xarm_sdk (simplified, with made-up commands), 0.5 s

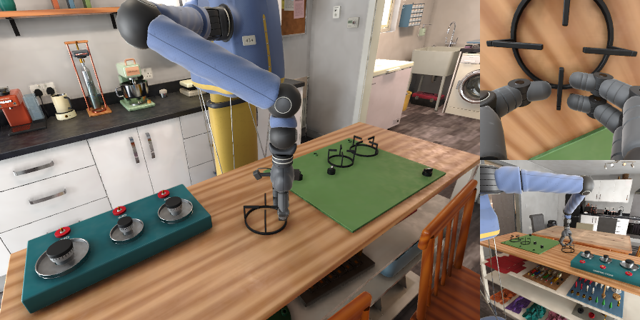R 774 -390 36, -1 0 -100, -79 61 0, 20, tips 0 -22 159, 15 20 160, -15 20 160. Base. Camera 1282 -838 584, -76 46 -47, 55 83 -7
arm.set_servo_cartesian([773.8, -390.0, 35.8, 179.8, -0.5, -127.7])
arm.set_gripper_position(110)
arm.move_thumb(0.0, -22.0, 158.7)
arm.move_index(15.2, 20.2, 159.9)
arm.move_middle(-15.2, 20.2, 160.0)
base.move(0.0, 0.0, 0.0)

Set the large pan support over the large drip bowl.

arm.set_servo_cartesian([773.4, -390.0, 45.6, 179.8, -0.5, -127.8])
arm.set_gripper_position(95)
arm.move_thumb(0.0, -19.0, 158.7)
arm.move_index(15.2, 19.2, 159.9)
arm.move_middle(-15.2, 19.2, 160.0)
